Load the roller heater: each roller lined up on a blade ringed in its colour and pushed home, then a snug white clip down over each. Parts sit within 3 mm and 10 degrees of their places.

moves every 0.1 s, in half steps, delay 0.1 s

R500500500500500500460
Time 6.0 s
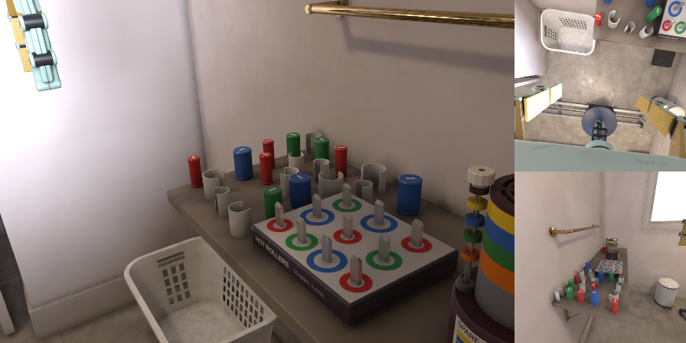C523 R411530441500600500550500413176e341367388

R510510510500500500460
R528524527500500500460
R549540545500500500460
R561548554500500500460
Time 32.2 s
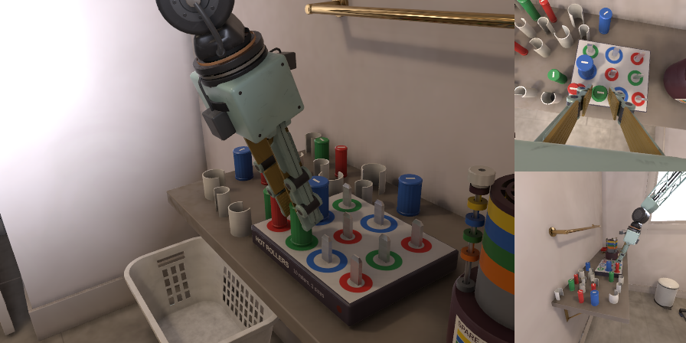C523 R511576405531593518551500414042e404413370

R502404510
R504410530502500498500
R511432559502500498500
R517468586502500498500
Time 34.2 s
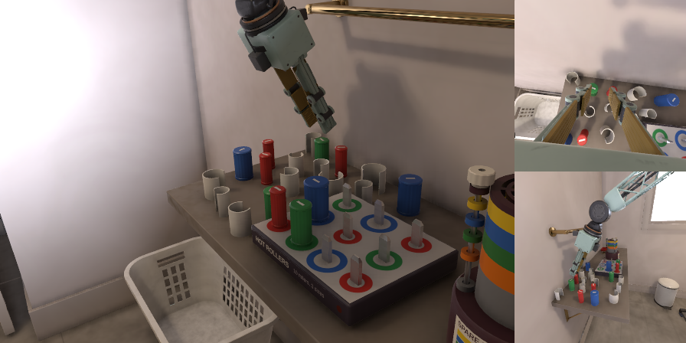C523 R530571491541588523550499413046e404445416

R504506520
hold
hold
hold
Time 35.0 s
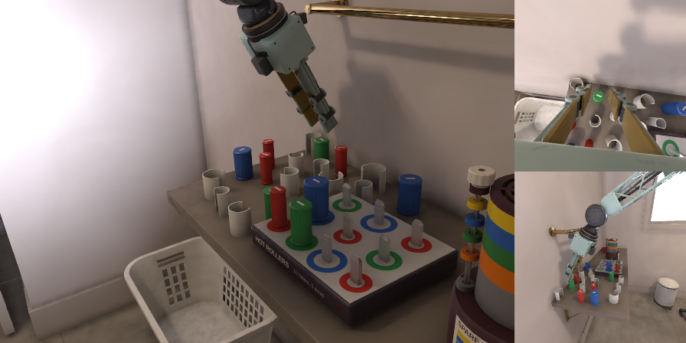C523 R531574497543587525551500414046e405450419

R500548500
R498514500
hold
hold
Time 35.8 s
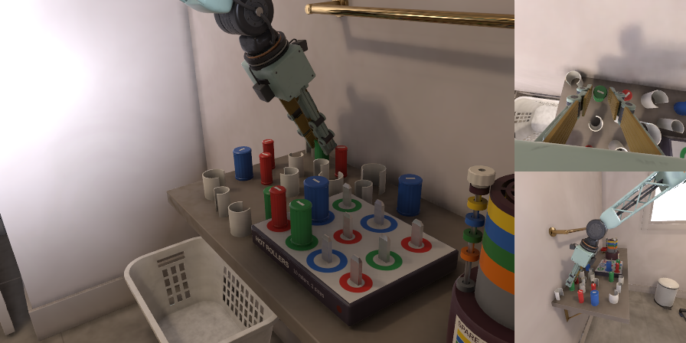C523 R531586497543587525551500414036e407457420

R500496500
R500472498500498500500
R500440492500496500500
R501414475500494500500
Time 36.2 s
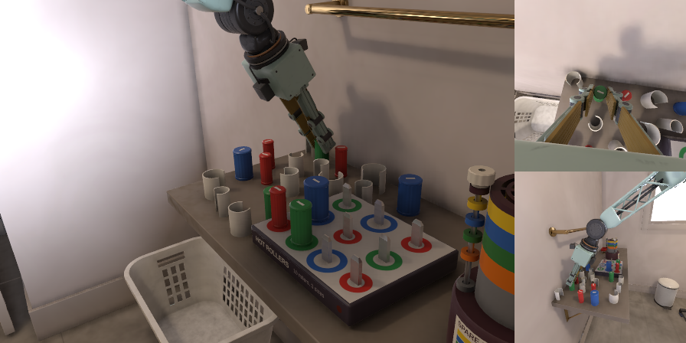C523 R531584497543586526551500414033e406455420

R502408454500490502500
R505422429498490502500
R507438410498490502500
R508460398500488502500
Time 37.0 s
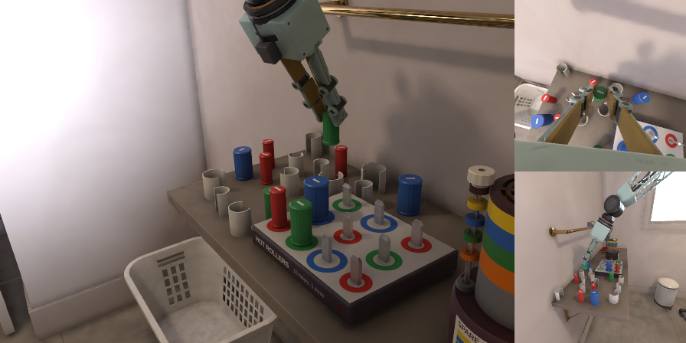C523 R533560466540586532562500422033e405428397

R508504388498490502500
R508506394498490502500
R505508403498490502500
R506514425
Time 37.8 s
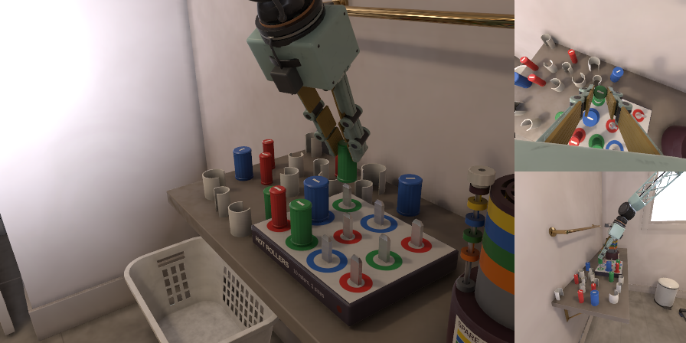C523 R534563431536586536571500429033e410423375

R498502502
hold
hold
hold
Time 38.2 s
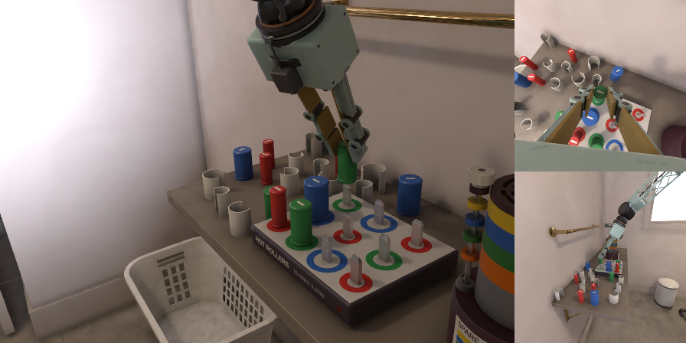C523 R534563431536586535570500429033e410423375

R500502500
hold
hold
hold
R500506502500498500500
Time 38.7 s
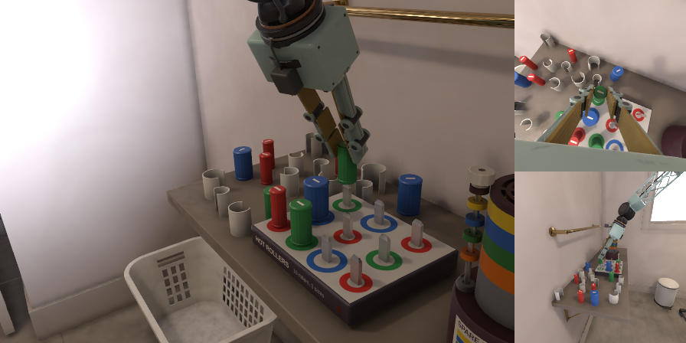C523 R534564431536586535570500429033e410423375

R500514502
R502520502500498500500
R500524500
R500534500
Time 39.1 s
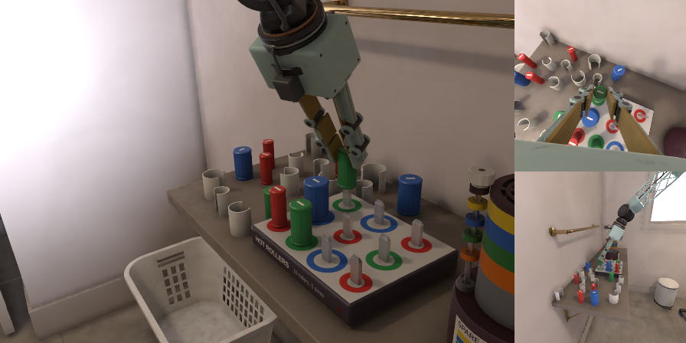C523 R534567431535587536571500430033e411425375

R500542500
R500538500
R500528500
R500518500
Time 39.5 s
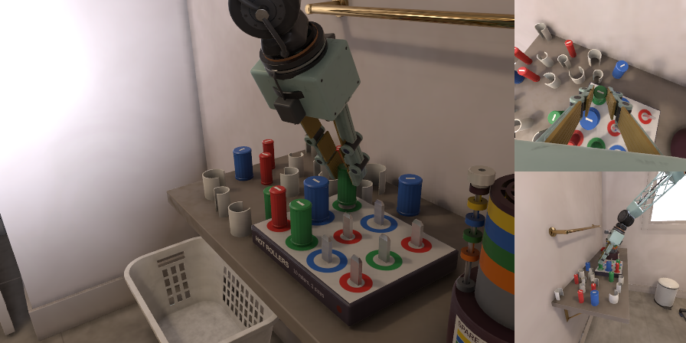C523 R534575431535587536571500430033e413429376

R500514500
hold
hold
R500510500500500500510
R500510500500500500509
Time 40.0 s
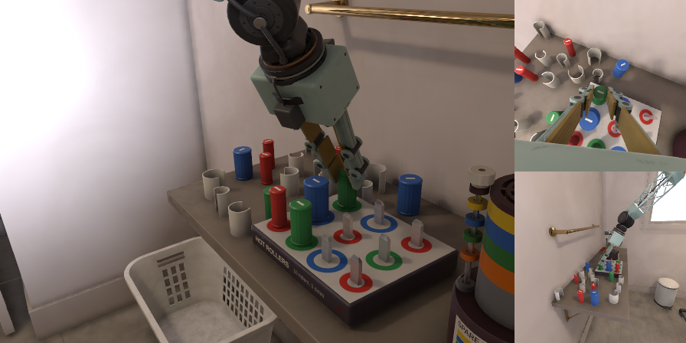C523 R534576431535586536571500430033e414430376

R500508500
hold
R498480500
R500456500
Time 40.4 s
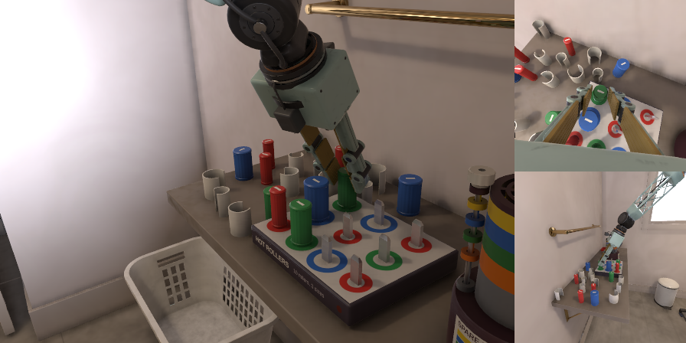C523 R534577431535586536571500430042e414431376

R499424506
R500406518
R504430546
R507476578
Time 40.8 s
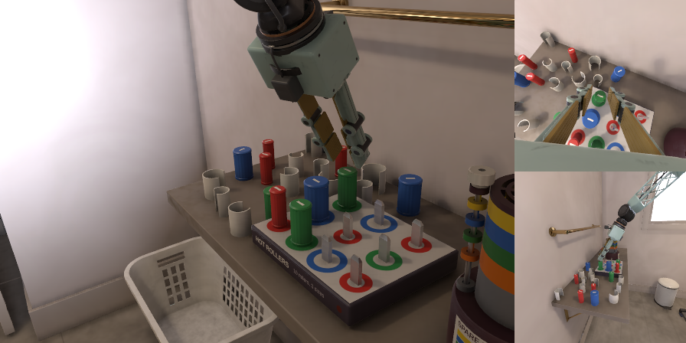C523 R534563433536586536571500430042e410423376

R512522602498500502497
R510538610500500500500
R512534610
R509534608
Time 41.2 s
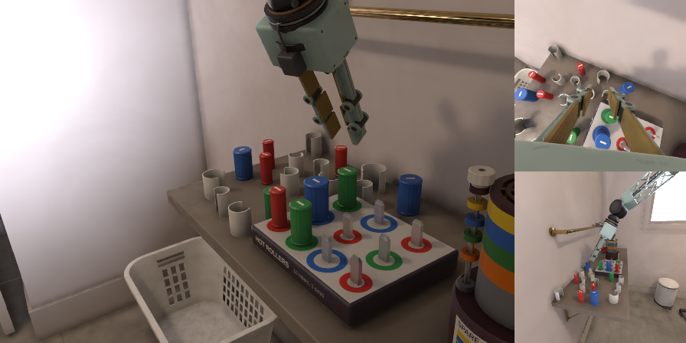C523 R536563451534587535571500430042e411431387

R511536606
R510532600
R509526588
R507522568
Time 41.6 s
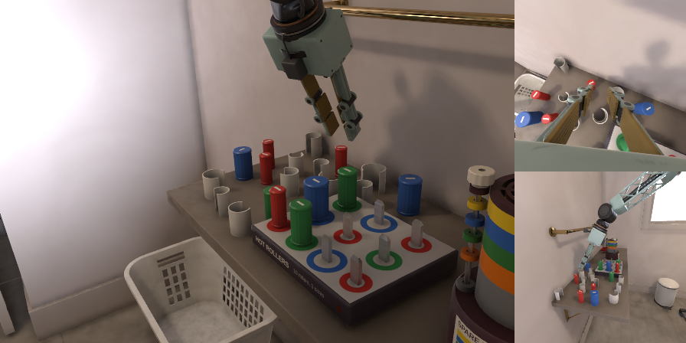C523 R539569473534587535571500430039e413445400

R503514542503502497500
hold
hold
hold
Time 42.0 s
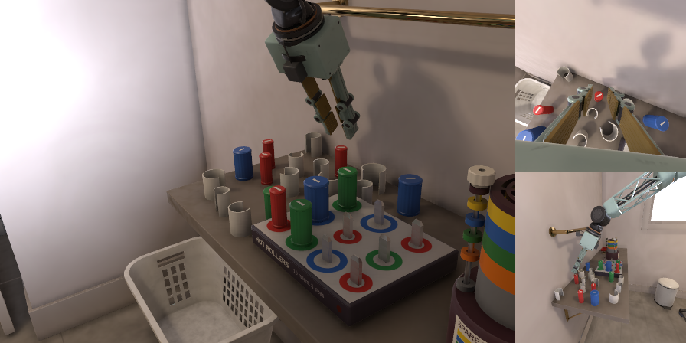C523 R540573483535587535571500429039e413452406

hold
R500540502
R500576502
R502580502
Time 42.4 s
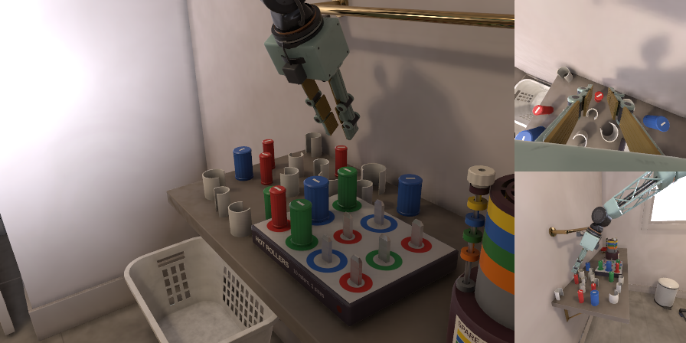C523 R540574483535587535571500429039e414453405

R500546500
R500512500
hold
hold
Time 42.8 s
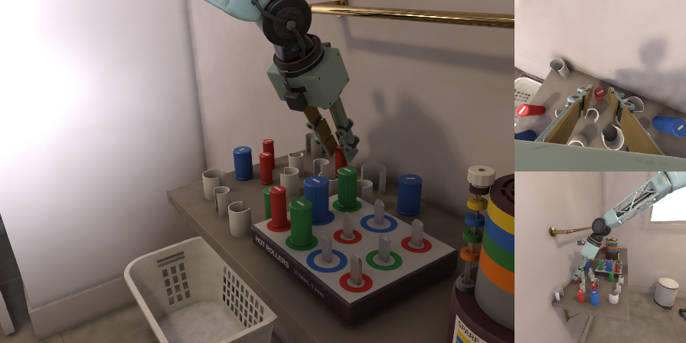C523 R540586483535586536571500429039e416460406

R500498498500500500461
hold
hold
hold
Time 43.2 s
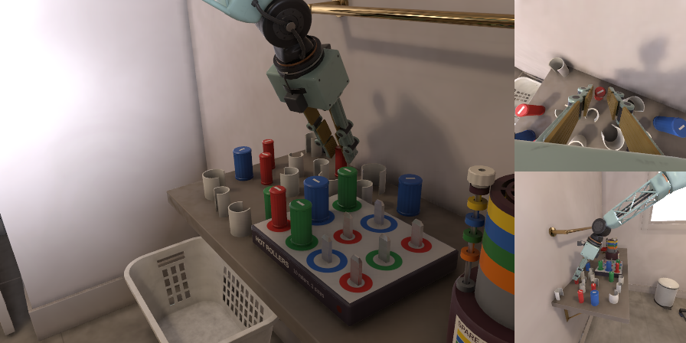C523 R540586483535586536571500429033e416460406

hold
hold
R500496500
R501472494500506500500
R502444483500512500500
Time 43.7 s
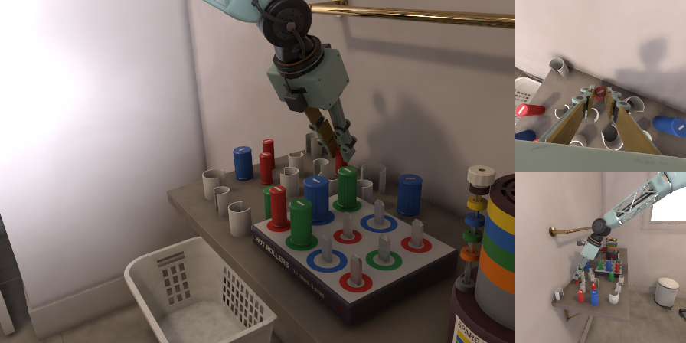C523 R540586483536586536571500429026e416460406

R507426456498520500500
R513432428498526500500
R516448406498530502500
R518460396498532502500
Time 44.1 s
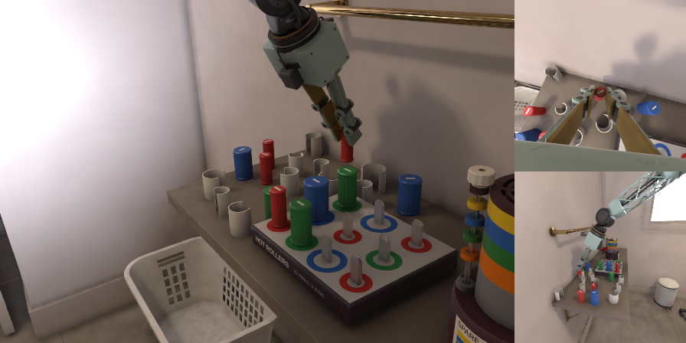C523 R542572472542586530559500419026e412447403

R519472391498532502500
R519478389496532501500
R521482389496532501500
R521488389496532501500
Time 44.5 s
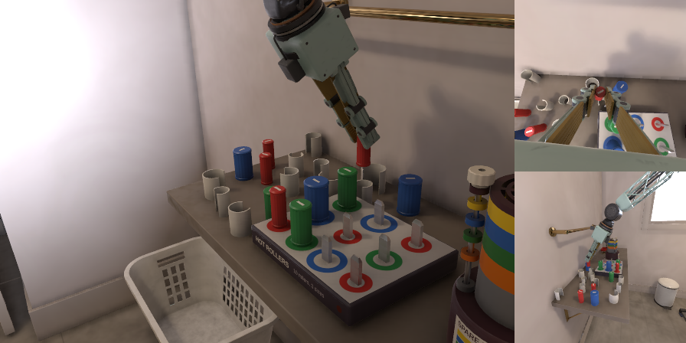C523 R545565449547586521539501408026e411435394

R522490387496532501500
R520490387498532500500
R522492387498532500500
R523492389496532501500
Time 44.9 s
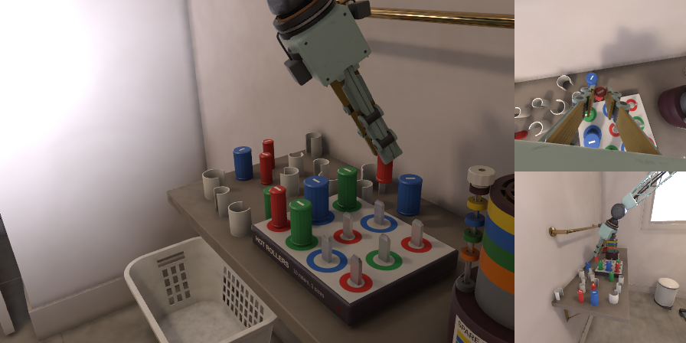C523 R549563426550586510518501402026e411430385

R522494393496530501500
R519500402496528501500
R516506423498524500500
R510510445498518500500
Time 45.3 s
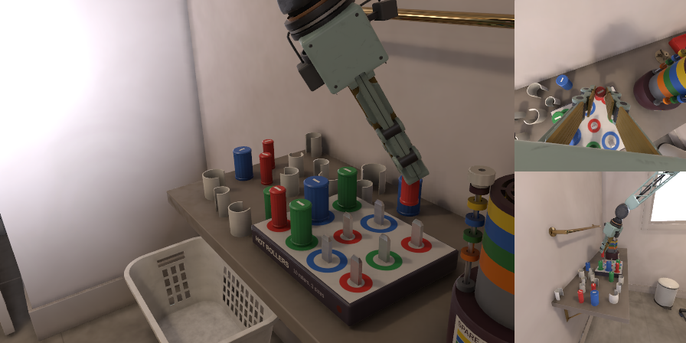C523 R552562404550586500498501400026e412428378

R506510470496510501500
hold
hold
hold
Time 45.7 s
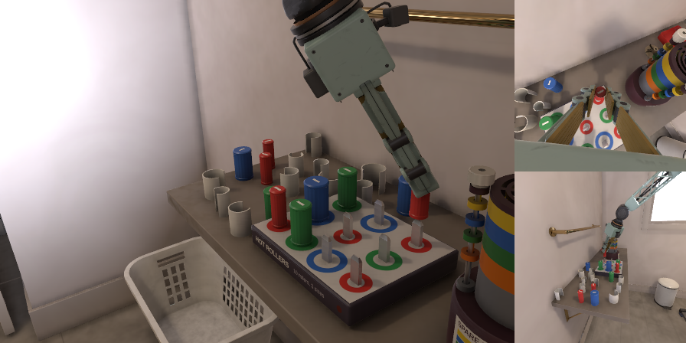C523 R553563399550587496492500400026e413429375

R500506500
R500514500
R500522500
R500526500
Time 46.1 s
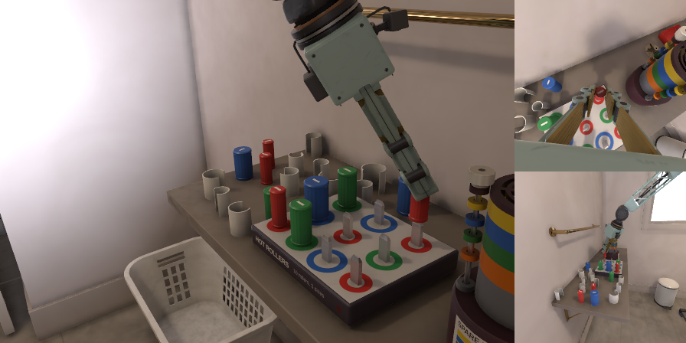C523 R553565399550587496491500400026e414430376

R500534500502502498500
R500542500
R500540500500500500500
R500530500
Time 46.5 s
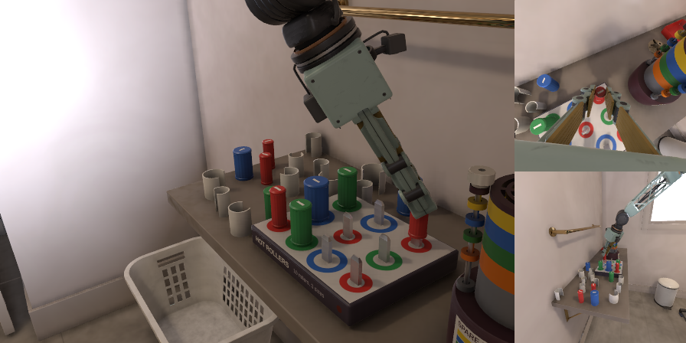C523 R553573399550586495490500400026e416433376

R500518500
R500512500
hold
hold
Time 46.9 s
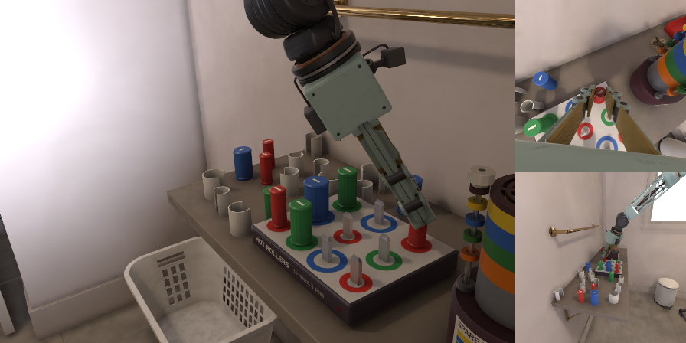C523 R553576399550586495491500400026e417436377

R500508500500500500510
R500508500500500500509
hold
hold
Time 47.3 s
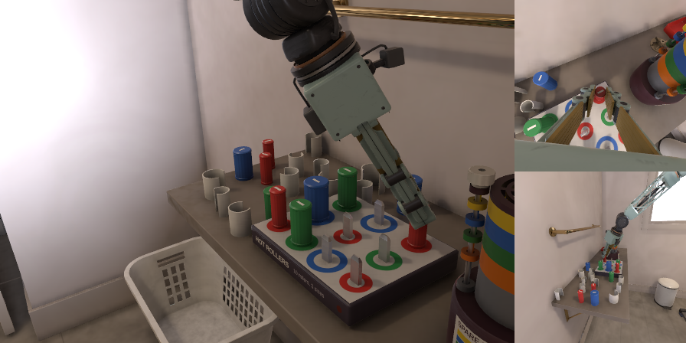C523 R553576399550586495491500400031e417436377

hold
hold
R498486498
R498460498
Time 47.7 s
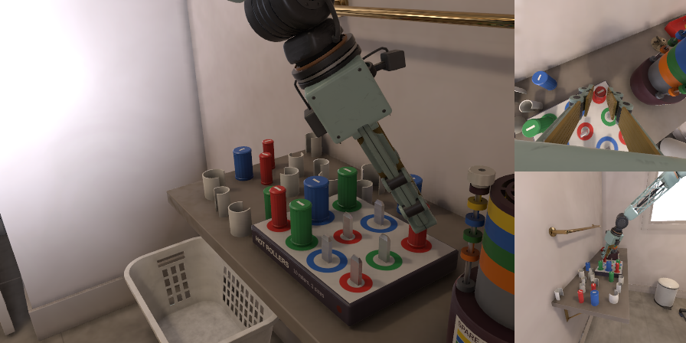C523 R553577399550586495491500400035e417437377

R501432506500496500500
R504418518500490500500
R509430541500488502500
R515458568500486502500
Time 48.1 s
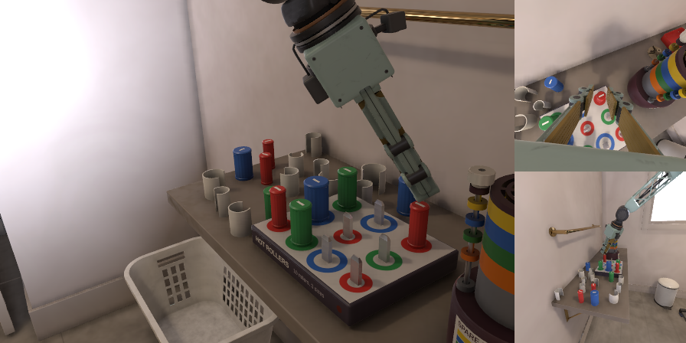C523 R553563401551586498495500400035e414430376

R522492589500486500519
R523514595500486500500
R521522596500486498500
R523530595502486498500
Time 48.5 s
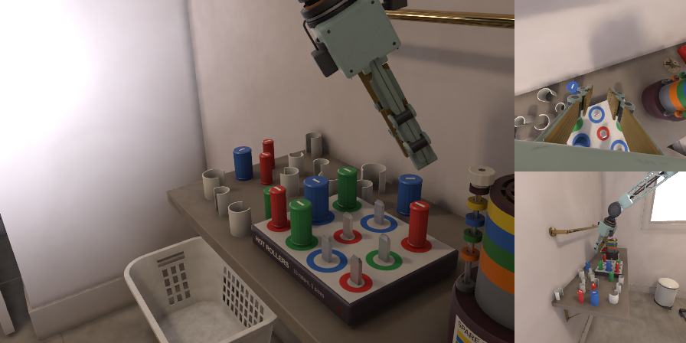C523 R558561419549587502505500400047e415435383

R520534590502486498500
R519534580502486498500
R514538563503488497500
R510540539503492495500
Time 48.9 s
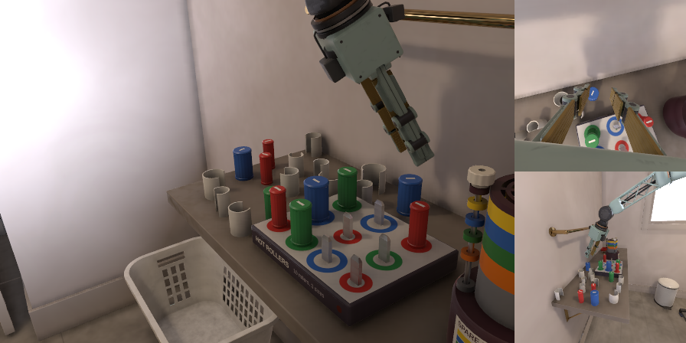C523 R562568437548587506514499401054e418450392

R504530518503494497500
R502514508
hold
hold
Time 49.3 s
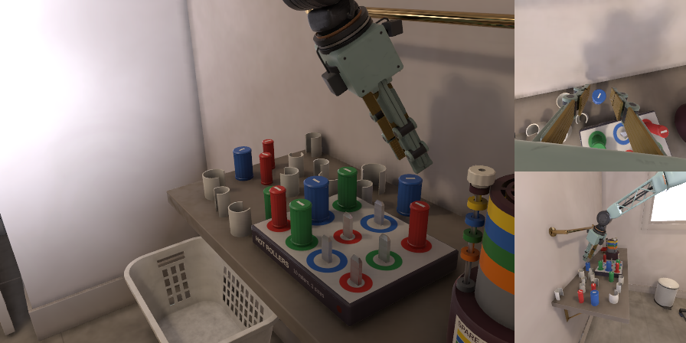C523 R563572440549587509518500402054e420455394

hold
R502540500
R502576500
R502582500
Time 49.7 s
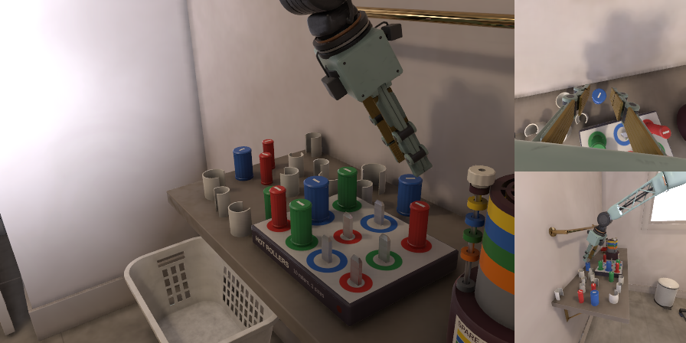C523 R563577440549587509518500402054e420456393

R500544500500500498500
R498512500
hold
hold
